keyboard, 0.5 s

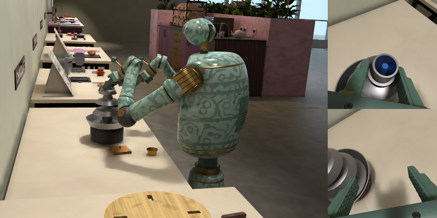R -149 442 2222, -70 70 12, 18 1 98, 83. L -263 417 2070, -63 62 46, 59 0 81, 43. Base. Camera 708, 1 24 97, 100 -5 0

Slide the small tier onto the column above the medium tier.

R> d1 f1 s2 L> f4 x10
